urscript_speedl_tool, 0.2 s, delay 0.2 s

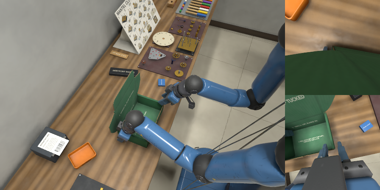R 113 884 613, -48 84 24, 45 0 89, 34. L -88 962 451, -29 95 12, 38 0 93, 34. Base. Camera 1806, 1 81 59, 100 -1 0

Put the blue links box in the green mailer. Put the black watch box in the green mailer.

speedl(in_tool([0.000, 0.000, 0.000, 0.00, 0.00, 0.00]), a=5) # right
rq_move(163) # right
speedl(in_tool([0.001, 0.004, -0.027, 0.00, 0.03, 0.00]), a=5) # left
rq_move(163) # left
set_base([0.000, 0.000, 0.00])
